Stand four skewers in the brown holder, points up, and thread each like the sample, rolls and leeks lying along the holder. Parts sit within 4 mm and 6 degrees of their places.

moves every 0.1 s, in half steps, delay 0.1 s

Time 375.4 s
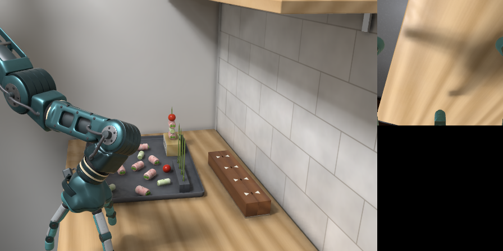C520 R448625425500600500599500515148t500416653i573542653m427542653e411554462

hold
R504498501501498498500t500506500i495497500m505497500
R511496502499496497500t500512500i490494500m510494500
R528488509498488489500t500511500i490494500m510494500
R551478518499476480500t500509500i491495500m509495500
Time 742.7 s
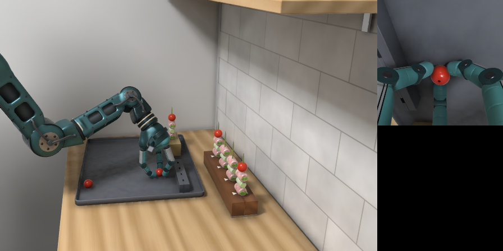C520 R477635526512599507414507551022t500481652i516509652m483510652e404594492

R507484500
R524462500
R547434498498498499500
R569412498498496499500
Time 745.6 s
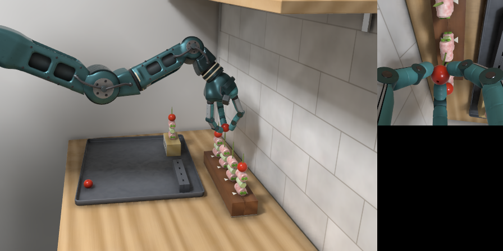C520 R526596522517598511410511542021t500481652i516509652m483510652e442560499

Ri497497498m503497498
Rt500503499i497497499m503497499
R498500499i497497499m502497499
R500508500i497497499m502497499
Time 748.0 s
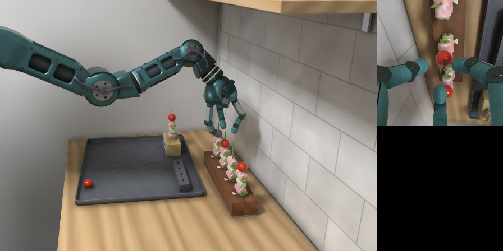C520 R525596522517598511410511542037t500473652i523513653m477513652e441561499

R427486494503488509500
R400510490504484512500
R382520488504480512500
R374518487505478513500
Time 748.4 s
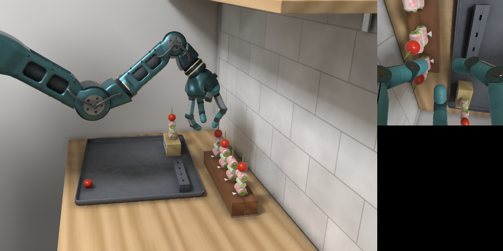C520 R508593521510598514406505533037t500473652i523513653m477513652e435570496

R368516485504476515500
R367512483503476514500
R368514481504474512500
R368520478502472511500
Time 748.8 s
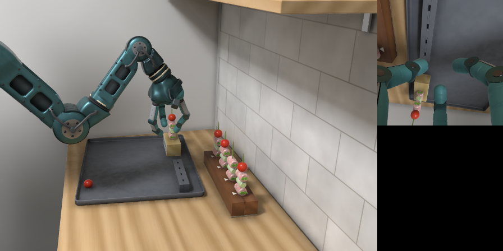C520 R477597517499598519401496514037t500473652i523513653m477513652e418587490

R364542476502470511500
R364566476503470509500
R366580473502470508500
R369584472502470508500
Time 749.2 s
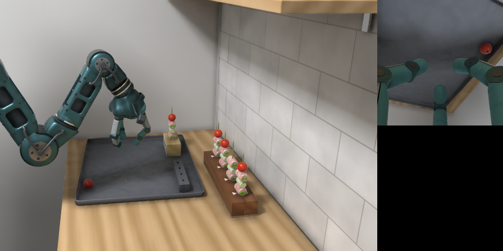C520 R451606513490598519401491495037t500473652i523513653m477513652e403596484

R387580474503472507500
R408572479502478504500
R441552487501486503500
R471530493
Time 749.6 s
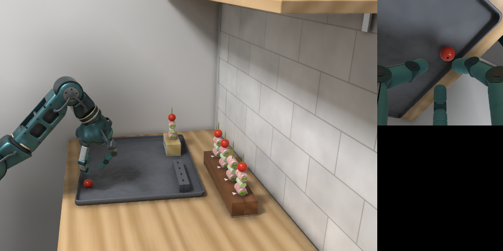C520 R429623507484597517403488477037t500473652i523513653m477513652e375603471

R491514496500498500500
hold
hold
hold
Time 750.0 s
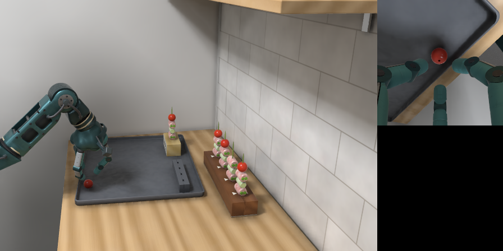C520 R426625507483597517404488475037t500473652i523513653m477513652e369602468

R500508500
R502520501502500501500
R502532501
R502538501
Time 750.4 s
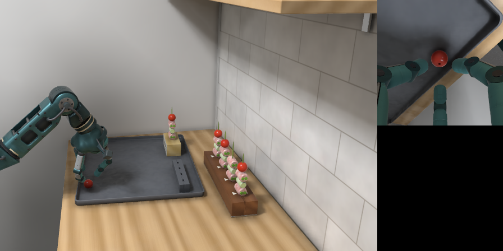C520 R427628507483597518404488475037t500473652i523513653m477513652e368602467

R500534500500498500500
R500528500t500502501i497498500m501499501
R500516500t500508501i492496500m506496501
R499508502t500512500i489494500m510494500
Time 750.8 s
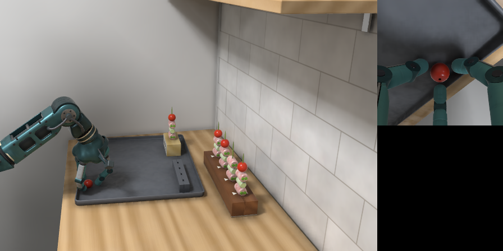C520 R427635507482597518404487474035t500474653i522513653m477513653e365602466

Rt500513500i489494500m511494500
Rt500504498i496498498m504497498
Rt500503497i495497496m506497496
hold
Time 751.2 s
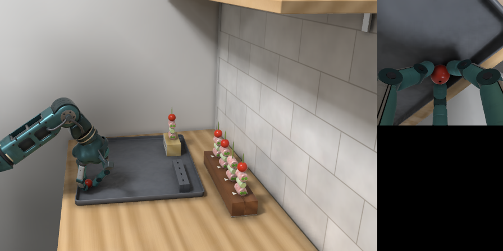C520 R427635507483597518404488474021t500482654i516509654m483510654e365602466

R500500500m505497497
R501492498
R503480499
R511456502500504500500
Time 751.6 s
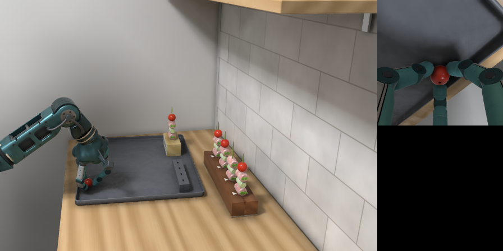C520 R427634507483597518404487474021t500481652i516509652m483510652e365602466

R524436504499508502500
R550430508499516504500
R578434509498526506500
R603436512496534507500
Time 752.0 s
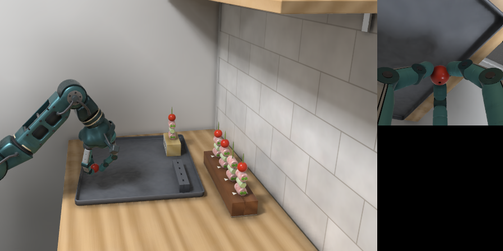C520 R434621508483597519402486483021t500481652i516509652m483510652e376603471

R618434512496538507500
R624430509497540505500
R624426506495542504500
R620434504496540502500
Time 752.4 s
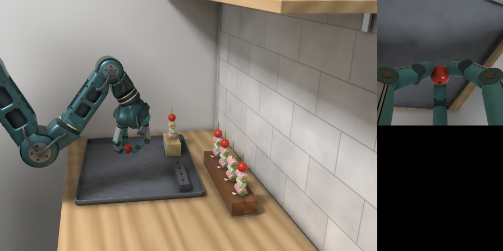C520 R459607510484596521402481512021t500481652i516509652m483510652e404596482

R619446503497540501500
R616466499496540499500
R616484496495540497500
R613490494495540497500
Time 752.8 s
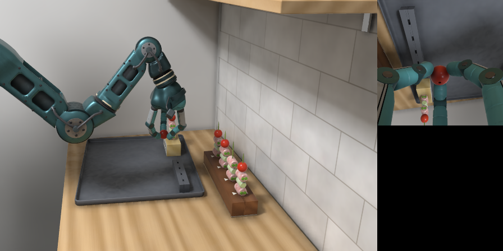C520 R485597510489597523411480541021t500481652i516509652m483510652e426582488

R609488489496540495500
R607484485496538492500
R603480483494538491500
R597476481494538491500
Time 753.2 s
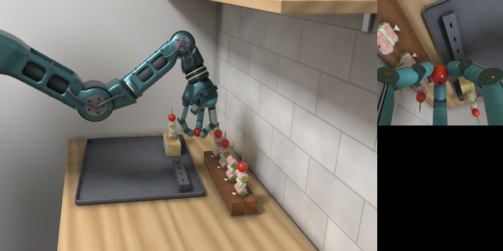C520 R509594508498598522426484565021t500481652i516509652m483510652e439568490

R589474478494536491500
R575480478494532491500
R557488483496526492500
R536504490497516493500
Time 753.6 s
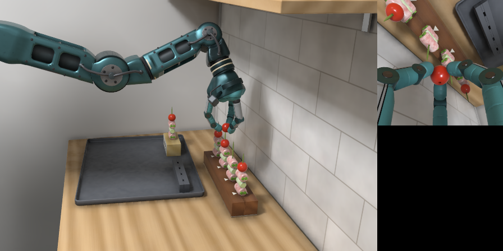C520 R526589503507598517444490582021t500481652i516509652m483510652e450549491

R518514495
R506512499499502497500
hold
hold
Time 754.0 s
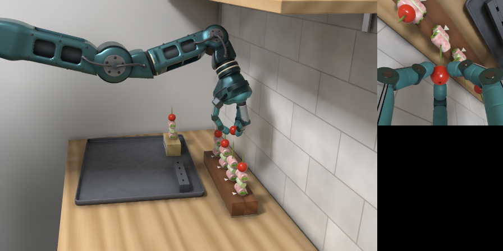C520 R530590502510598515448492585021t500481652i516509652m483510652e452543491

hold
R500508500503500499500
R500514500507500497500i496497499
R498518499508500498500
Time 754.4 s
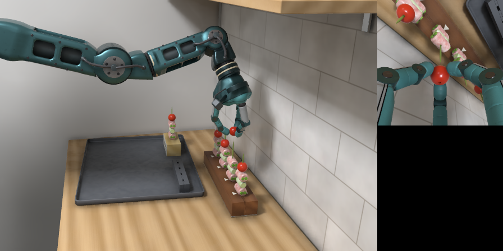C520 R530591502511598517448491585021t500481652i516509652m483510652e452544491

R498518499510500500500
R498512499
R498510499
R500510500
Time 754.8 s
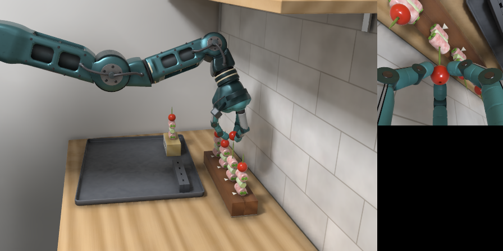C520 R530595502511597522448487585021t500481652i516509653m483510652e451548489

R500510500
hold
hold
Ri496496498
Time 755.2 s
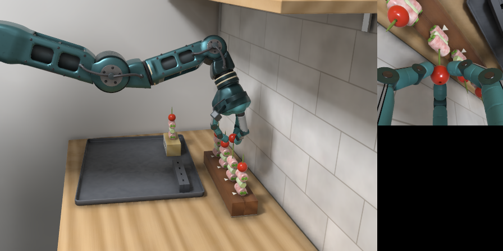C520 R530596502511597522448487585021t500481652i516509653m483510652e451549489

hold
R500502500
R500508500
R500520500
R502540501t500503499i496496497
R502554501
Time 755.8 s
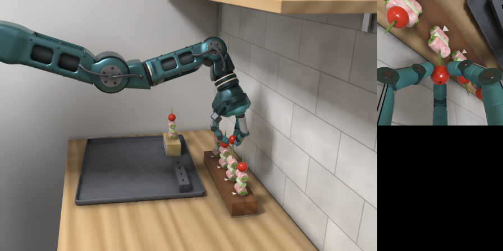C520 R530598502511597522448487585021t500481652i516509653m483510652e451549489

R500546500
R500530500t500503499i497497498m503497498
R500516500t500501500i499499500m501499500
Rt500499500i501500500m499500500
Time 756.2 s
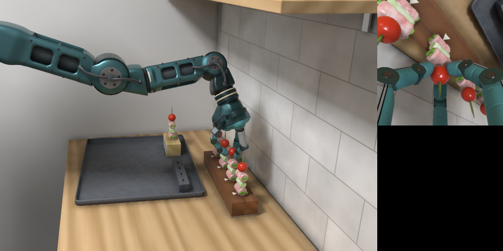C520 R530607502511597522448487585021t500481652i516509652m483510652e450550489

Rt500499500i501501500m499501500
Rt500498500i502501500m498501500
Rt500497500i502501500m498501500
Rt500495500i504503500m496502500
